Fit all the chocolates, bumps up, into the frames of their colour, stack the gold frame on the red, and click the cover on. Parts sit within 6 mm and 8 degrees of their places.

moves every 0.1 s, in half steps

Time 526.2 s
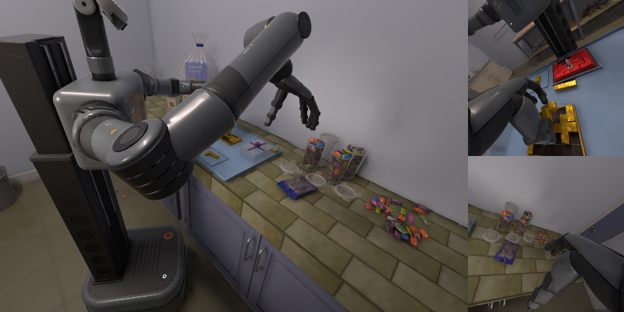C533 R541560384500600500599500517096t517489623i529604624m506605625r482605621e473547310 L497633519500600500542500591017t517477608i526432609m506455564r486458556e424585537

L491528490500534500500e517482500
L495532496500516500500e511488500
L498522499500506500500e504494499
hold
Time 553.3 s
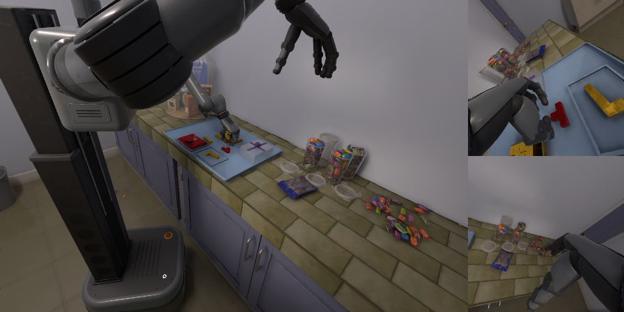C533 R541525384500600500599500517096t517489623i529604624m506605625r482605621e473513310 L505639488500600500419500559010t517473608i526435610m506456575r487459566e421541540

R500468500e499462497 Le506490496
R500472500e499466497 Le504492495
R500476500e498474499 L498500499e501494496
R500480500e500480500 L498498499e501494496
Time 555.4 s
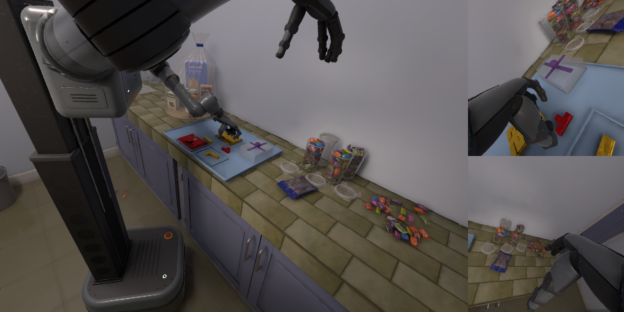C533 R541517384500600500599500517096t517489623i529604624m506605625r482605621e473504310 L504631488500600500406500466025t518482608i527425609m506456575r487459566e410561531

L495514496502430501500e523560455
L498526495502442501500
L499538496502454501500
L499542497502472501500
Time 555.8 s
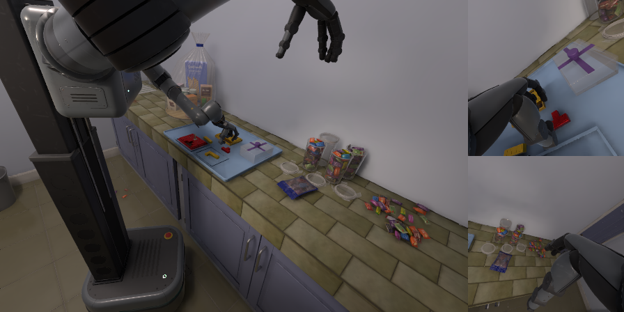C533 R541517384500600500599500517096t517489623i529604624m506605625r482605621e473503310 L503637488500600500436500423025t518482608i527425609m506456575r487459566e414573522

L498538499500488500500
L498524499
hold
hold
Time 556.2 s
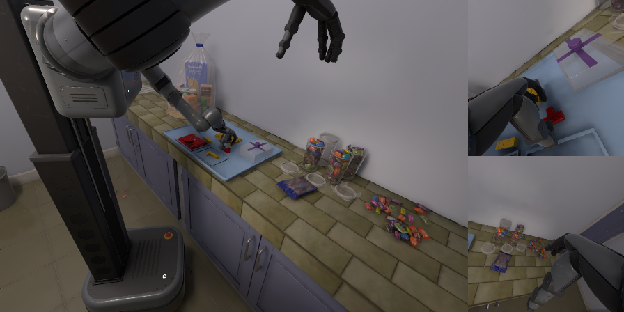C533 R541517384500600500599500517096t517489623i529604624m506605625r482605621e473503310 L503642488500600500440499420025t518482608i527425609m506456575r487459566e414576519

hold
L500506500500498500500
L500512500
L498516499
L498514499
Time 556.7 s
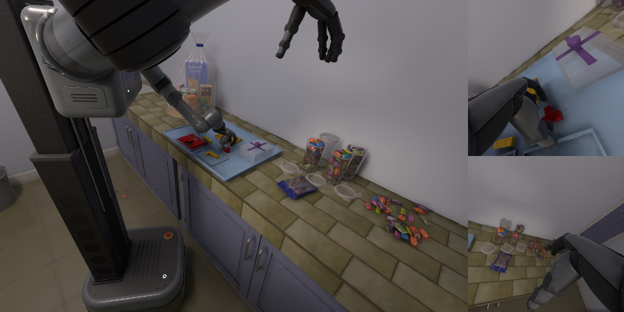C533 R541517384500600500599500517096t517489623i529604624m506605625r482605621e473503310 L503644487500600500441500419025t518482608i527425609m506456575r487459566e414577518

L500510500
L500506500
hold
L500502500
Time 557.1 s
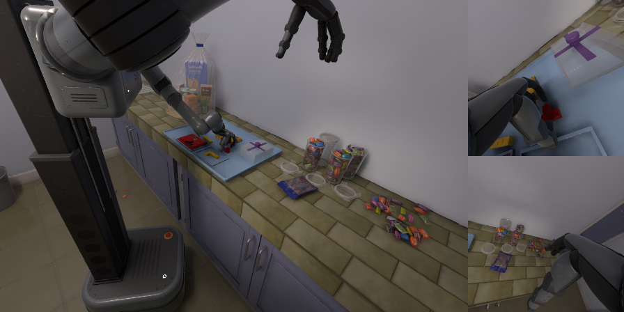C533 R541517384500600500599500517096t517489623i529604624m506605625r482605621e473503310 L503646487500600500441500419025t518482608i527425609m506456575r487459566e414577518

Lt500497500i500503500
Lt500495500i500505500
Li500505500
Li500505500
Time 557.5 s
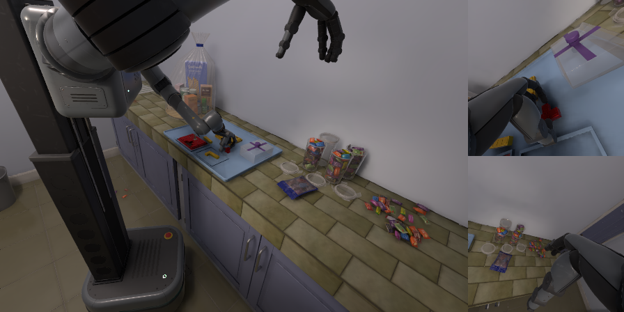C533 R541517384500600500599500517096t517489623i529604624m506605625r482605621e473503310 L503646487500600500441499419020t518479608i526429609m506456575r487459566e414577518

Lt500498500i500505500
Lt500502499i500501499
Lt500499499i500502498m500500498r500500499
Lt501496498i500504497m500500497r500500497
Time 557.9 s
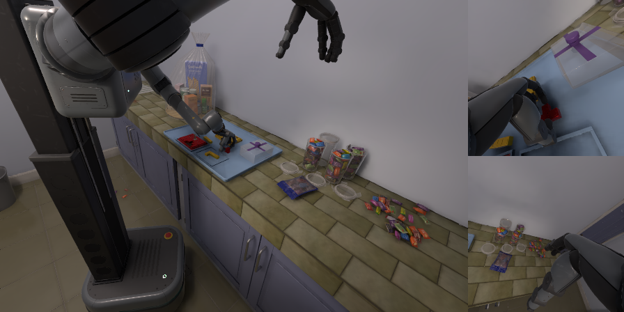C533 R541517384500600500599500517096t517489623i529604624m506605625r482605621e473503310 L503646487500600500441500419019t517479607i526432609m506456575r487459566e415577518

Lm500500497
Lt500496499i500504499m500500497r500500497
L500500500m500500497r500500497
Li500505499m500500497
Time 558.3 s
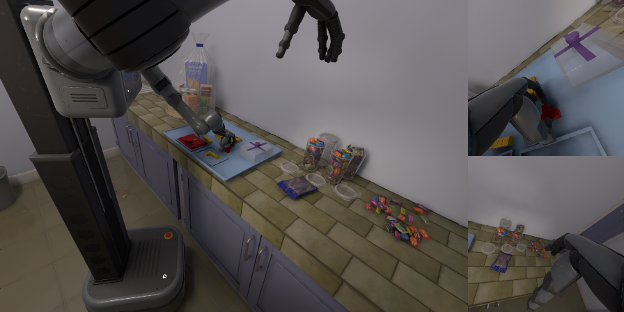C533 R541517384500600500599500517096t517489623i529604624m506605625r482605621e473503310 L503646487500600500441499419017t518477607i526431608m506456571r487459562e414577518

Lt500496499i499506499m500500497r500500497
L500498500
L500484500i499507498m500500497r500499497
L496466501e500488513
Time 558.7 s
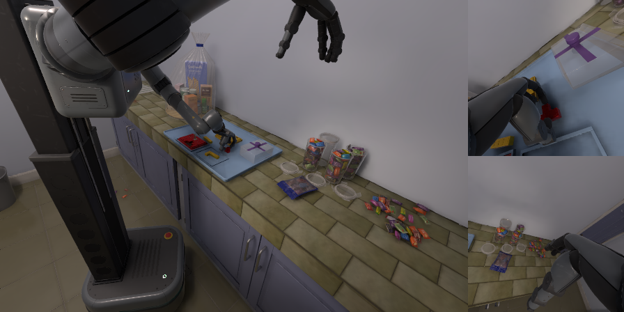C533 R541517384500600500599500517096t517489623i529604624m506605625r482605621e473503310 L503644487500600499441499419016t517477608i526432609m506456567r487459559e414577518

L478456503t501495498m500500497r500499498e485480522
L455452507e468476529
L428460512502502501500
L406472513m500499499r500499499
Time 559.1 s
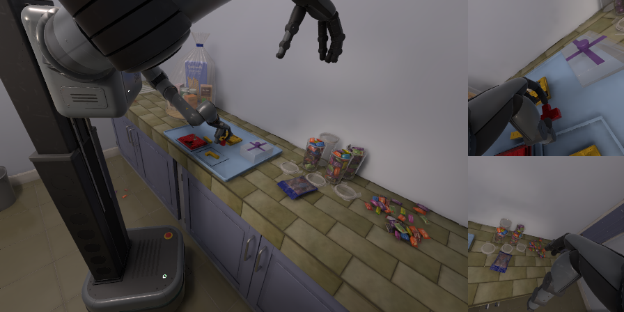C533 R541517384500600500599500517096t517489623i529604624m506605625r482605621e473503310 L494635489500600500440500420016t517477608i526432609m506456564r487458557e407572524

L395484515500502500500
L392494516e420446533
L390500515499502502500e427438531
L393506514499502502500e432436524
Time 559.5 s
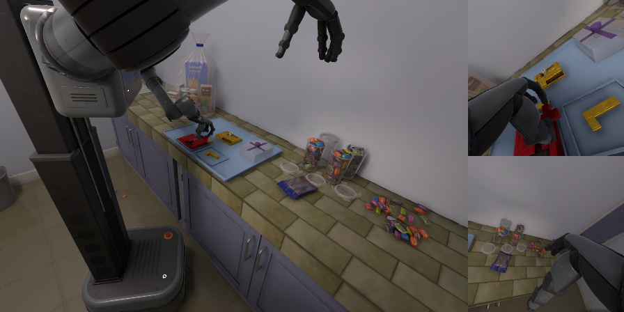C533 R541517384500600500599500517096t517489623i529604624m506605625r482605621e473503310 L470633492500600500439500421017t517477608i526432609m506455564r486457556e390560531

L404514512e443444515
L424522511500502500500
L452530508
L477530504
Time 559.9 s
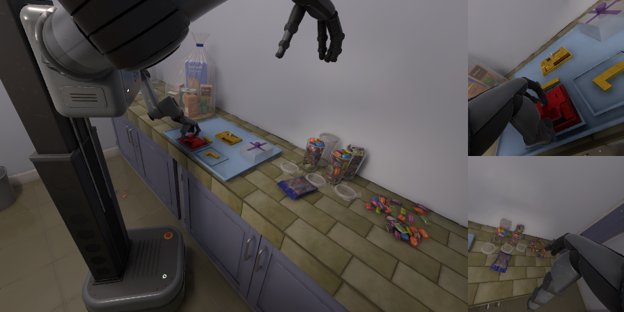C533 R541517384500600500599500517096t517489623i529604624m506605625r482605621e473503310 L453638495500600500438500421017t517477608i526432609m506455564r486457556e380551533

L494518500499500502500
hold
L500500500
hold
hold
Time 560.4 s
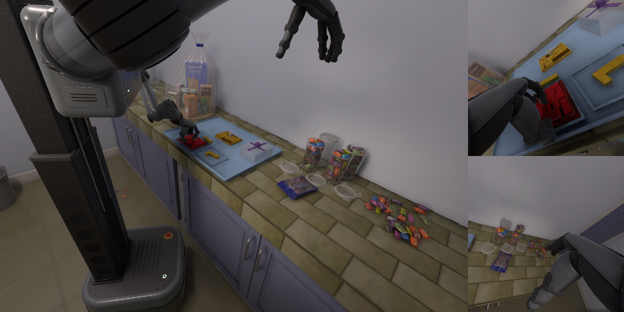C533 R541517384500600500599500517096t517489623i529604624m506605625r482605621e473503310 L453640495500600500438500421017t517477608i526432609m506455564r486457556e380552533

L502504501
L501508503
L501508503
L499508502
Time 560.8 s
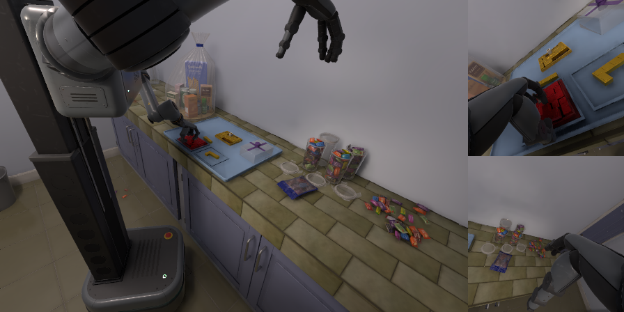C533 R541517384500600500599500517096t517489623i529604624m506605625r482605621e473503310 L453641495500600500438499421017t517477608i526432609m506455564r486457556e380553532

L503508503
L507506505
L505504504
L502506501
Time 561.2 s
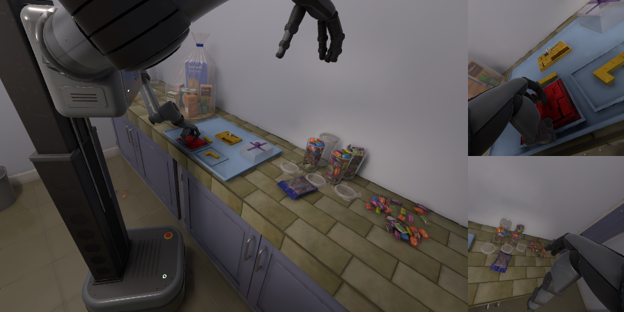C533 R541517384500600500599500517096t517489623i529604624m506605625r482605621e473503310 L454643496499600500438499421017t517477608i526432609m506455564r486457556e380554532

L500506500
L499504497
L499502497500502500500
hold
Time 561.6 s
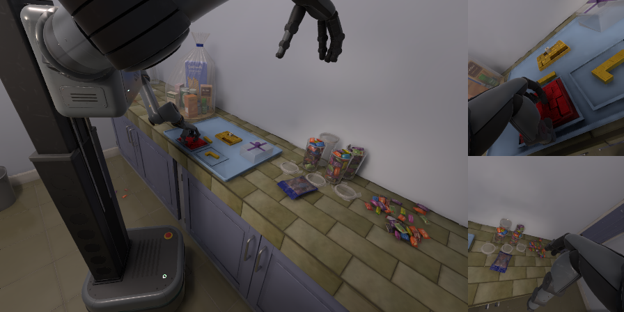C533 R541517384500600500599500517096t517489623i529604624m506605625r482605621e473503310 L454644495500600500438500422017t517477608i526432609m506455564r486457556e380554532

hold
Lt501496499i500505498
Lt500498499i500502499
Lt500501500i500499500
hold
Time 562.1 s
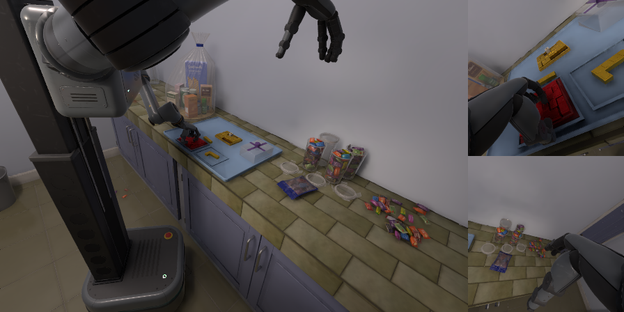C533 R541517384500600500599500517096t517489623i529604624m506605625r482605621e473503310 L454644495500600500438500422017t517477608i526432609m506455564r486457556e380554532

Lt500502500i500498500
Lt500504500i500496500m500501502r500501502
Lt500502500m500501506r500502506
Lm500500506r500503507
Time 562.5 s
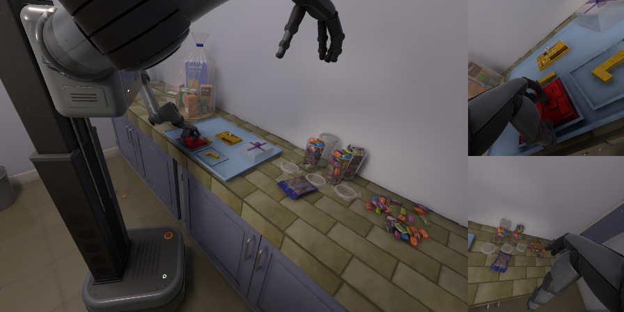C533 R541517384500600500599500517096t517489623i529604624m506605625r482605621e473503310 L454644495500600500438500422022t517480608i526428609m506456566r487458559e380554532

Lm500500506r500502506
Lm500500505r500500504
L500498500m500500504r500500503
L500486500
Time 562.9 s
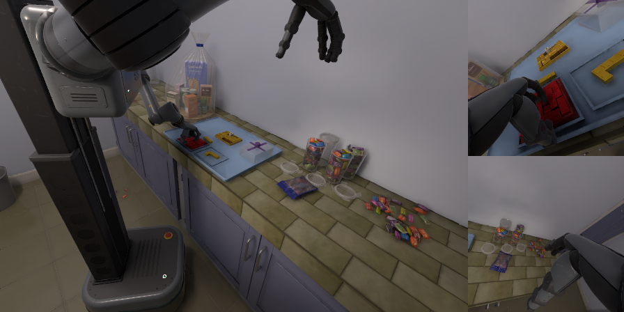C533 R541517384500600500599500517096t517489623i529604624m506605625r482605621e473503310 L454644495500600500438500422022t517480608i526427609m506456573r487460565e380554532

L503470497
L520464486500498500500m500500501
L541468470500494500500t500498500i500502500e527536491
L566480454500492500500t500495500i499505500e548572473
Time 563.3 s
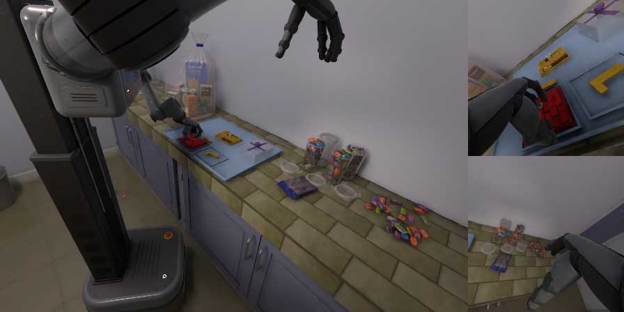C533 R541517384500600500599500517096t517489623i529604624m506605625r482605621e473503310 L458637492500600500439500421021t517480608i526428609m506456575r487460566e382556532

L585492442502490501500i499505500e564594458
L592498434502490501500i499504500e580596444
L593500432501490498500t500498500e587584438
L582508438501492498500
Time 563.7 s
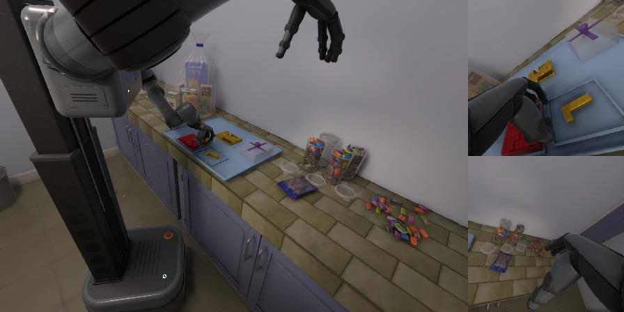C533 R541517384500600500599500517096t517489623i529604624m506605625r482605621e473503310 L477636478500600500445500416014t517475608i526433609m506456575r487460566e399576520

L570518447500492500500t500501499i500502499
L544528467t501499498i500504498m500500498r500499499
L521530484t500500499i500500499m500501500r500500501
L506520496t500499501i500499501r500500501
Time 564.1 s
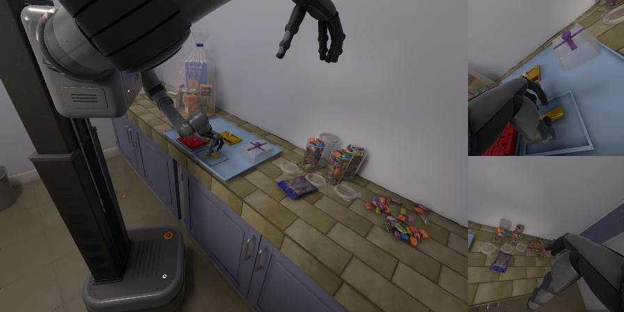C533 R541517384500600500599500517096t517489623i529604624m506605625r482605621e473503310 L488641470499600500449500414012t518474607i526436608m506456574r487460566e409584511

Li500498501m500500501
L499502502
hold
hold
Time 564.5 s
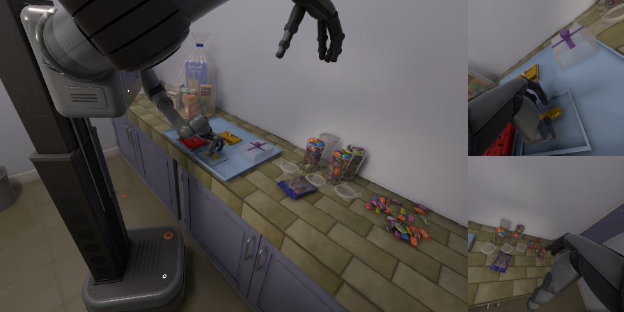C533 R541517384500600500599500517096t517489623i529604624m506605625r482605621e473503310 L488642470499600500448500414012t518474608i526434609m506456575r487460567e409584511

L499504502
L499508502500498500500
L499512502
L500514500
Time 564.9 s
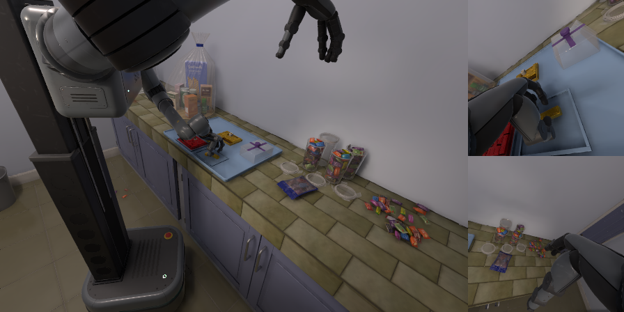C533 R541517384500600500599500517096t517489623i529604624m506605625r482605621e473503310 L488644471499600500449500414012t518474608i526434609m506456575r487460567e409584510

L500512500
L500508500
hold
hold
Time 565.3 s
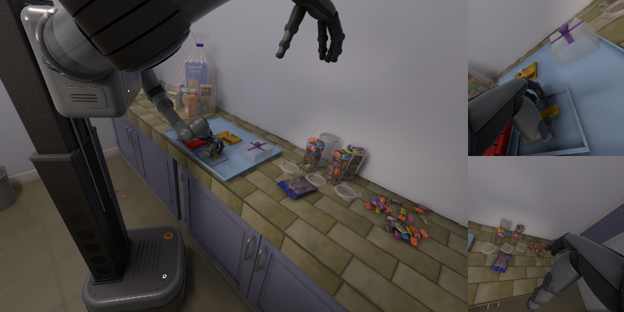C533 R541517384500600500599500517096t517489623i529604624m506605625r482605621e473503310 L488646471499600500449500414012t518474608i526434609m506456575r487460567e409584510

Lt500498499i500502500
Lt500494499i500505500
Lt500495500
Li500505500
Li500505500
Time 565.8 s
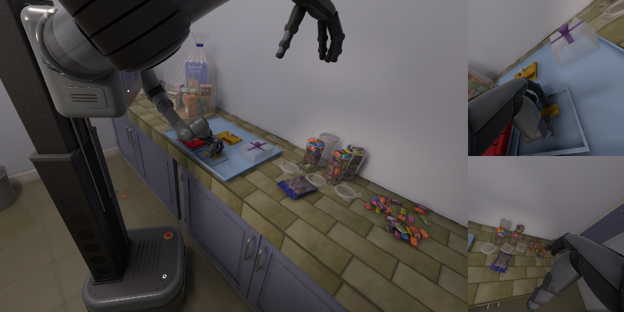C533 R541517384500600500599500517096t517489623i529604624m506605625r482605621e473503310 L488646471499600500449500414005t518469608i525439609m506456575r487460567e409584510

Lt500504500i500505500
Lt500502499i500501499
Lt500498498i500502498m500500499r500500499
Lt500495498i500503498m500500497r500500497
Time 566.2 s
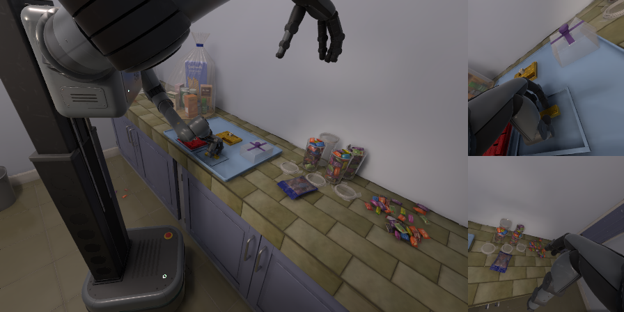C533 R541517384500600500599500517096t517489623i529604624m506605625r482605621e473503310 L488646471499600500449500414005t517470607i525442608m506456575r487460567e409584510

Lt500496499
Li500504498m500500497r500500497
Lt501495499i500505498m500500497r500500497
Li500506498m500500497r500500497
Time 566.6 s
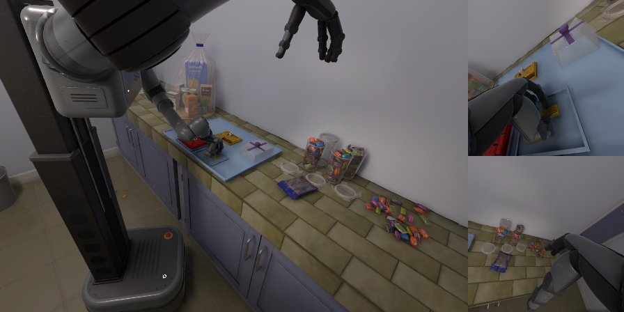C533 R541517384500600500599500517096t517489623i529604624m506605625r482605621e473503310 L488646471499600500449500414004t517470607i525442608m506456571r487460563e409584510

Lt501494498i500506497m500500497r500500497
Lt501493497i499507496m500500497r500499498
L500500500t501492497i499508496m500500497r500499498
L500484500e504494508
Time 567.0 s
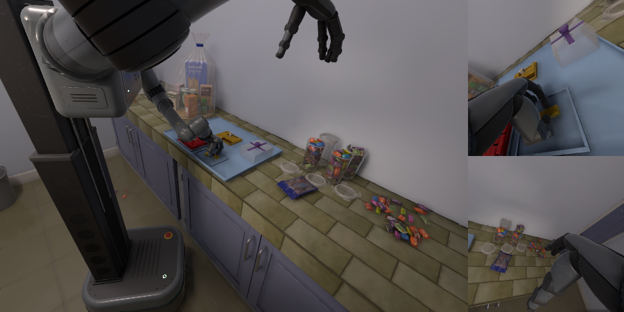C533 R541517384500600500599500517096t517489623i529604624m506605625r482605621e473503310 L488646471499600500449500414004t517470607i525442609m506456567r487459559e409584510

L500462500t501491497m500500497r500499498e504490512
L502436501e504490512
L503416503e503490514
L509428516500502500500m500499499r500499499e505486517
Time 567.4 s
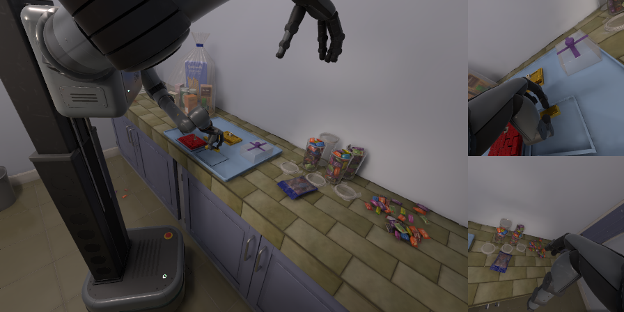C533 R541517384500600500599500517096t517489623i529604624m506605625r482605621e473503310 L488635471500600500449500414004t517470608i525443609m506456564r487458558e410582512

L519454535e503482522
L532480565500502500500e499474532
L544494589500504500500e496466541
L552500604500506500500e498460542
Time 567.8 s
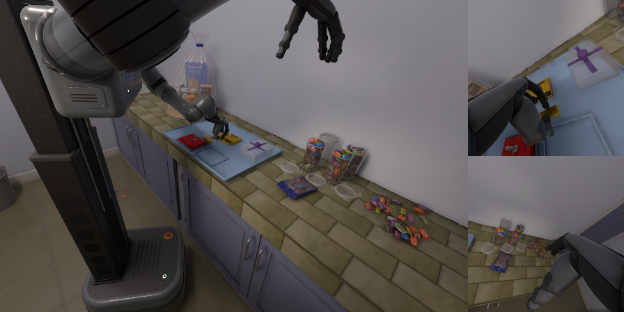C533 R541517384500600500599500517096t517489623i529604624m506605625r482605621e473503310 L495627484500600500447500415004t517470608i525443609m506455563r486457557e410577519

L555500612500506500500e499458538
L555498612500506500500e503460533
L556498610501506498500e507464528
L551500604501504498500e509470522
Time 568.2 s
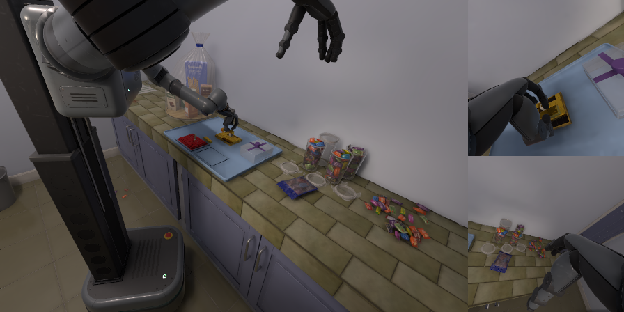C533 R541517384500600500599500517096t517489623i529604624m506605625r482605621e473503310 L507627508499600500443500418004t517470608i525443609m506455563r486457557e411568527

L546500596501504498500
L532514569
L519532541500502500500
L507542515
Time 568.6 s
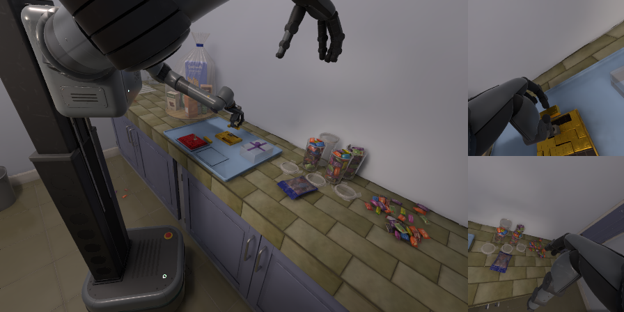C533 R541517385500600500599500517096t517489623i529604624m506605625r482605621e473503310 L514629523500600500441500419004t517470608i525443609m506455563r486457557e413565528

L501542503
L499528497
L498512499
hold
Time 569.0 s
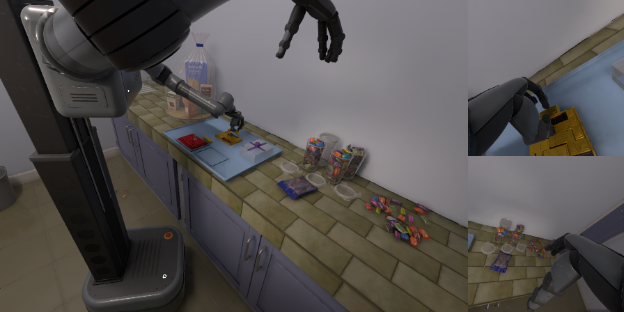C533 R541517384500600500599500517096t517489623i529604624m506605625r482605621e473503310 L515636524500600500441499419004t517470608i525443609m506455563r486457557e414568526

hold
hold
L500502500
L500506500
L500508500
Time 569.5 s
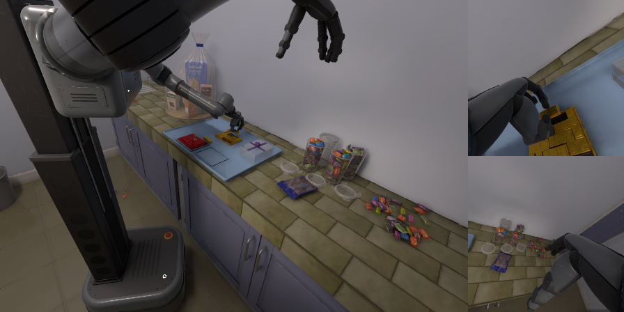C533 R541517384500600500599500517096t517489623i529604624m506605625r482605621e473503310 L515637524500600500441500419004t517470608i525443609m506455563r486457557e414568526

L500510500
L501510498
L501508498
L501508498
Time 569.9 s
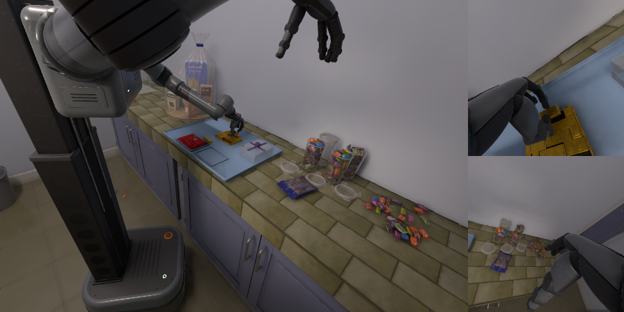C533 R541517384500600500599500517096t517489623i529604624m506605625r482605621e473503310 L515639524500600500441500419004t517470608i525443609m506455563r486457557e414569525

L501510498
L501510498
L501508498
L497506497
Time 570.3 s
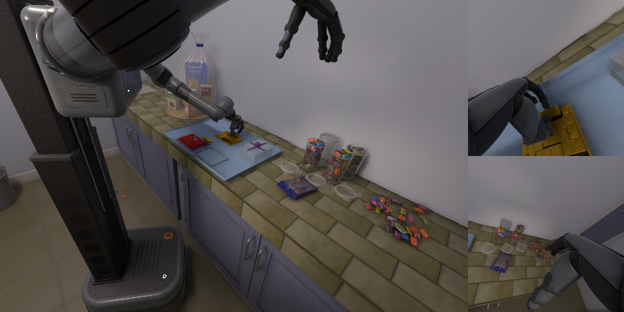C533 R541517384500600500599500517096t517489623i529604624m506605625r482605621e473503310 L515641524500600500441499419004t517470608i525443609m506455563r486457557e414570524

L493506495
L495506496
L499506497
L500506500
